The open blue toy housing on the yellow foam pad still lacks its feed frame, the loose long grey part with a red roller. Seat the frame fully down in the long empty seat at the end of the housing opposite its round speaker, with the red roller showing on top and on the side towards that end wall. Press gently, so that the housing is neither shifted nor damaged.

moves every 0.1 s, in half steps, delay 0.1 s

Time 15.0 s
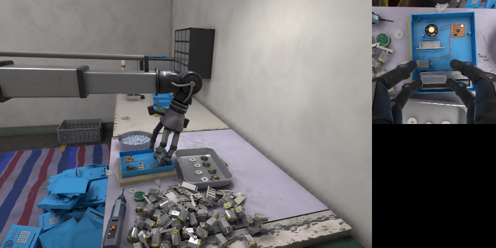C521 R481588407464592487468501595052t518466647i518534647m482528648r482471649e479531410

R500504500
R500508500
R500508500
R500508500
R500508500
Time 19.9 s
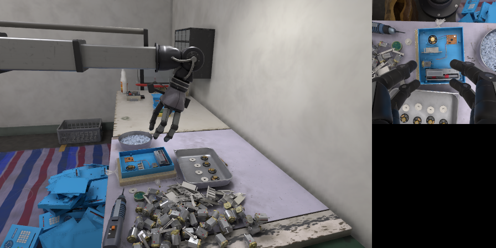C521 R481570407464592487468501595052t518466647i518534647m482535647r482467647e479514410

hold
hold
hold
hold
hold
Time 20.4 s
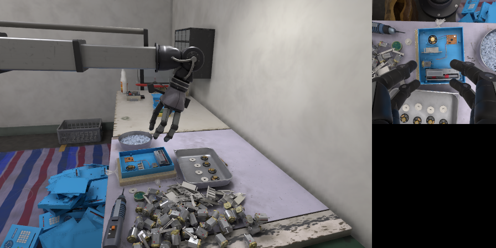C521 R481570407464592487468501595052t518466647i518534647m482535647r482467647e479514410

done
